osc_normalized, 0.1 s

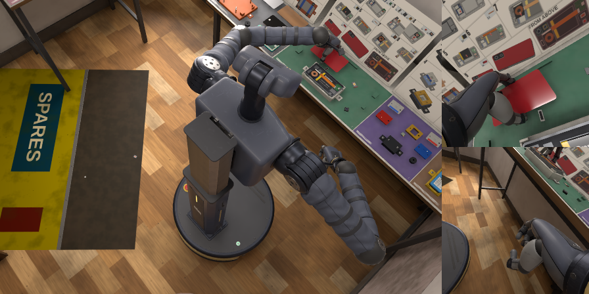R 340 -200 698, -11 14 -98, 77 64 1, 15, tips 17 26 107, 17 68 108, 6 43 74, -10 40 66, -22 39 59. L 687 101 817, 2 -9 -100, -100 -3 -2, 64, tips 15 -5 124, 24 -87 125, 6 -82 125, -10 -43 56, -22 -41 51. Base. Camera -400 -314 2164, 29 27 -92, 74 -67 4

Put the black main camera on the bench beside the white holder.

[0.000, 0.000, 0.000, 0.000, 0.000, 0.000, 0.70, 0.000, 0.000, 0.000, 0.000, 0.000, 0.000, 0.000, 0.000, 0.000, 0.000, 0.000, 0.000, 0.000, 0.000, 0.000, 0.000, 0.000, 0.000, 0.000, 0.000, 0.000, -0.06, -0.006, 0.031, 0.000, 0.006, -0.013, 0.000, 0.000, 0.000, 0.000, 0.000, 0.000, 0.000, 0.000, 0.000, 0.000, 0.000, 0.000, 0.000]
